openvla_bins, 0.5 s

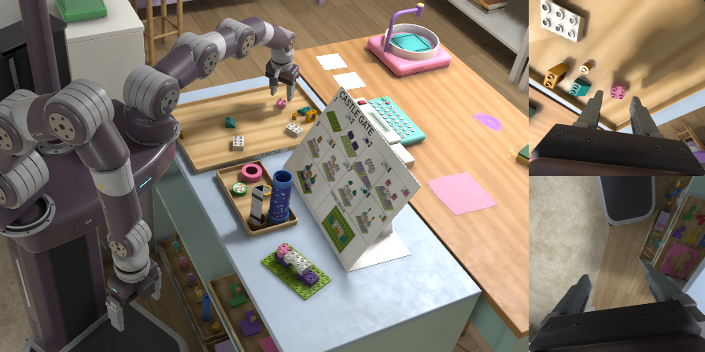R -270 277 1408, -8 73 68, 61 -50 61, 94. L 57 -266 2155, 2 61 79, -88 -37 30, 49. Base. Camera 1325, 7 -73 -68

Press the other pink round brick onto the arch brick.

128 128 128 128 128 128 255 126 146 146 128 128 128 132 128 128 128
